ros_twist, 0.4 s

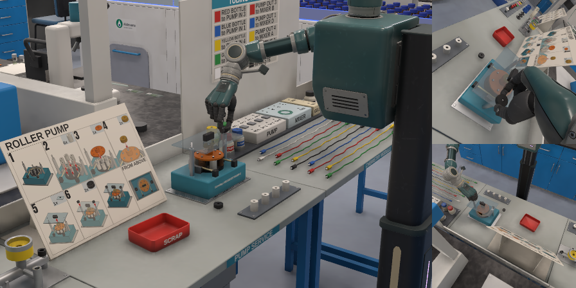R 543 -173 163, -1 -1 -100, -9 100 -1, 10, tips 17 29 124, 15 64 125, 7 45 63, -10 43 56, -22 42 51. Base. Camera -528 1342 768, 56 -76 -33, -81 -59 0

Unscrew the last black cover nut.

twist: {linear: {x: 0.001, y: 0.000, z: 0.003}, angular: {x: 0.02, y: 0.02, z: 2.06}}
gripper: {position: 0.000}
thumb: {thumb_x: 0.000, thumb_y: -0.004, thumb_z: 0.002}
index: {index_x: 0.000, index_y: 0.000, index_z: 0.000}
middle: {middle_x: 0.000, middle_y: 0.000, middle_z: 0.000}
ring: {ring_x: 0.000, ring_y: 0.000, ring_z: 0.000}
little: {little_x: 0.000, little_y: 0.000, little_z: 0.000}
cmd_vel: {linear: {x: 0.000, y: 0.000}, angular: {z: -0.002}}
